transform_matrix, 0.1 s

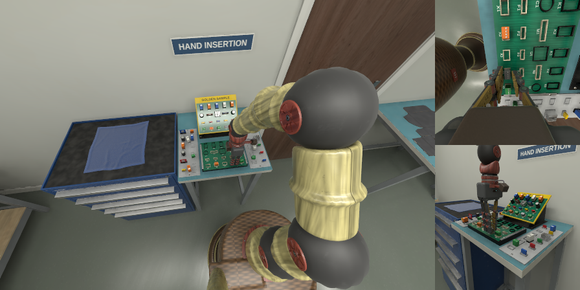R 446 69 51, 0 0 -100, 100 6 0, 22. Camera 46 187 818, 55 -4 -83, -8 -100 0
matrix: -0.063 0.998 0.001 0.446 0.998 0.063 0.000 0.069 0.000 0.001 -1.000 0.051; gripper: 0.022

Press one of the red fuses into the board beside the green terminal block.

matrix: -0.062 0.998 0.000 0.446 0.998 0.062 0.002 0.069 0.002 0.000 -1.000 0.052; gripper: 0.029
